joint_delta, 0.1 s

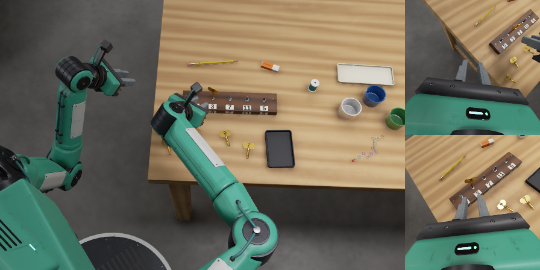R joints 82 -8 -97 81 -142 70 80, 621 246 112, 66 26 -70, 37 -93 1, 24. L joints 12 13 28 137 23 -113 172, 481 423 152, 64 4 -76, 6 -100 -1, 25. Torso joints 608. Camera 283 -223 1212, 24 32 -92, 81 -58 1

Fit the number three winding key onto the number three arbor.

R509502513511536521484500
